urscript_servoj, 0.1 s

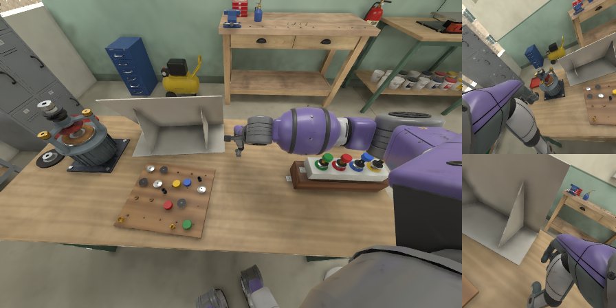R joints 71 58 -73 116 25 -67 89, 497 -209 88, 6 15 -99, 95 -33 0, 26, tips 16 18 107, 16 75 108, 7 44 74, -10 40 66. L joints 81 116 -30 128 106 -69 23, 339 382 429, 0 0 -100, -100 0 0, 96, tips 15 12 123, 21 -106 124, 4 -106 125, -12 -107 122. Torso joints 449. Base. Head -24 53. Camera 146 -30 566, 55 -25 -80, -41 -91 0
servoj([1.2406, 1.0048, -1.2686, 2.0188, 0.4312, -1.1777, 1.5512]) # right
rq_move(186) # right
set_thumb([0.016, 0.018, 0.107]) # right
set_index([0.016, 0.075, 0.108]) # right
set_middle([0.007, 0.044, 0.074]) # right
set_ring([-0.010, 0.040, 0.066]) # right
servoj([1.4059, 2.0327, -0.5304, 2.2256, 1.8432, -1.1977, 0.4052]) # left
rq_move(0) # left
set_thumb([0.015, 0.012, 0.123]) # left
set_index([0.021, -0.106, 0.124]) # left
set_middle([0.004, -0.106, 0.125]) # left
set_ring([-0.012, -0.107, 0.122]) # left
set_torso([0.449])
set_base([0.000, 0.000, 0.0000])
set_head([-0.4205, 0.9261])

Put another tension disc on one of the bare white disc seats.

servoj([1.2549, 0.8680, -1.2944, 2.0016, 0.3941, -1.2586, 1.5625]) # right
set_index([0.016, 0.075, 0.107]) # right
set_ring([-0.010, 0.040, 0.065]) # right
servoj([1.4061, 2.0325, -0.5339, 2.2254, 1.8422, -1.1955, 0.4045]) # left
set_base([0.000, 0.000, -0.0001])
set_head([-0.4229, 0.9264])
